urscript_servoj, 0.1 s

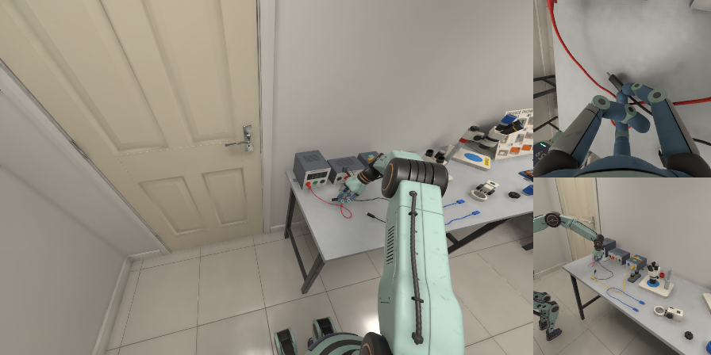R joints 36 60 59 32 66 53, 529 -291 795, 13 41 -90, -26 -87 -43, 13, tips 0 27 99, 7 5 146, -8 4 146. Torso joints 247. Base. Camera 55 192 1498, 70 -16 -70, -22 -98 0
servoj([0.6367, 1.0478, 1.0353, 0.5649, 1.1566, 0.9311])
rq_move(231)
set_thumb([0.000, 0.027, 0.099])
set_index([0.007, 0.005, 0.146])
set_middle([-0.008, 0.004, 0.146])
set_torso([0.247])
set_base([0.000, 0.000, 0.0000])

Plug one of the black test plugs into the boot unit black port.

servoj([0.6522, 0.9575, 1.1611, 0.6147, 1.0691, 1.0382])
rq_move(254)
set_index([-0.003, 0.004, 0.141])
set_middle([0.003, 0.003, 0.141])
set_base([0.000, 0.000, 0.0001])
